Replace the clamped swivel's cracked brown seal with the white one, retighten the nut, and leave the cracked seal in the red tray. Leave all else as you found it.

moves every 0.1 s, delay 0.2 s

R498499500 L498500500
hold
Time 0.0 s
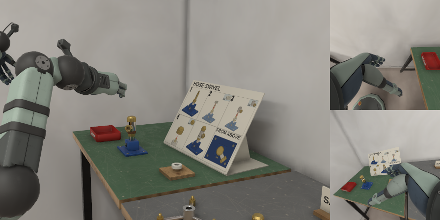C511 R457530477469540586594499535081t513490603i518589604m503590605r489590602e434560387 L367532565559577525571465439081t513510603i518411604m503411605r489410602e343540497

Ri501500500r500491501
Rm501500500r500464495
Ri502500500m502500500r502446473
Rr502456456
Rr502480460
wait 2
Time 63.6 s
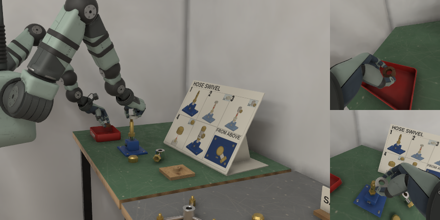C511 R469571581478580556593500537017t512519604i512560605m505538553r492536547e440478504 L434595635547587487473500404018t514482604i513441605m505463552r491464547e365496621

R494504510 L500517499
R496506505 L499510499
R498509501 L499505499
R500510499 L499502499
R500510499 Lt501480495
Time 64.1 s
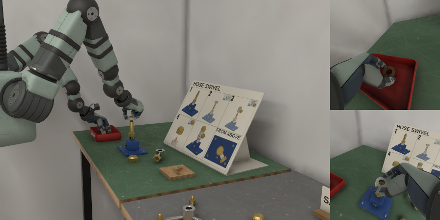C511 R466574587478580556593500537017t512519604i512560605m505538553r492536547e440480511 L435605635547587487472500404018t514482604i513441605m505463552r491464547e371504624

R500510499
R499511499
R499514499
R499517499
R499516499
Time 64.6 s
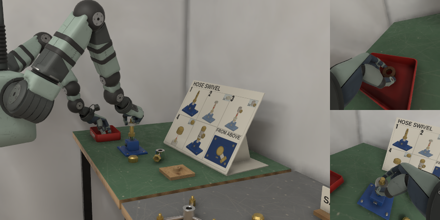C511 R467581587478580556593500537017t512519604i512560605m505538553r492536547e444484515 L434605635547587487472500404018t514482604i513441605m505463552r491464547e372504624

R499513499
R499508499
R499504499 Lt500480495
hold
hold
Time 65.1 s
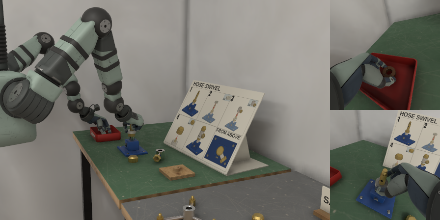C511 R467587587478580556593500537017t512519604i512560605m505538553r492536547e448488518 L435605635547587487472500404018t514482604i513441605m505463552r491464547e372504624

R500500499500499500500t502515496i502485496 Lt500485497i502515496
Rt501505499i501495499 L500499500500499500500t500495499i500505499
R500500499500499500500t500499500i500501500 Lt501500500i500499500
R499500499500499500500 L500499499500499500500t501500500
R499500500500498500500i500501500 L499499499500498500500t500501500i500499500
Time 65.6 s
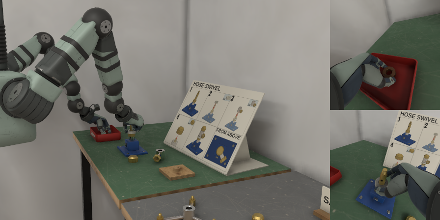C511 R467587586477580556592500538019t513518604i513561605m505538553r492536547e448488518 L435605635547587487473500404020t513484604i512440605m505463552r491464547e372504624

R499498499t500499500 L499498499
R501493495t500497500i500503500 L499493499t500503500i500498500
R503487490500501500500t500493500i500507500m500499503r500499503 L499485499t500506500i501493500m500501503r500501502
R505478484500502500500t500491500i500509500m500499506r500498505 L499474499500501500500t500508500i501491500m500501505r500501504
R509473478500503499500t500494500i500506500m500498506r500498505 L501466501500502500500i500493500r500502505
